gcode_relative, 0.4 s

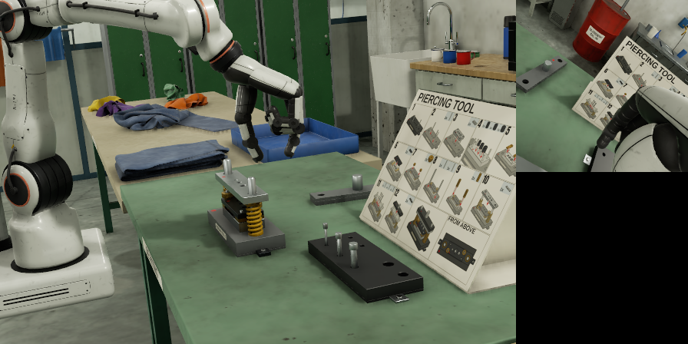R 512 -301 195, 0 0 -100, 100 -4 0, 24, tips 21 33 176, 22 96 178, 9 62 105, -14 57 93, -30 56 84. Base. Camera 129 -1501 469, 27 93 -24, 95 -30 -9

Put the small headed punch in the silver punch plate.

G91 G1 X18.1 Y-35.6 Z-14.6 A0.3 B0.3 C-0.8 S22.0
M100 (thumb) -0.4 1.4 0.8
M100 (index) 0.3 1.1 -0.1
M100 (middle) 0.2 0.0 0.8
M100 (ring) 0.3 -0.1 0.6
M100 (little) 0.2 -1.0 0.4
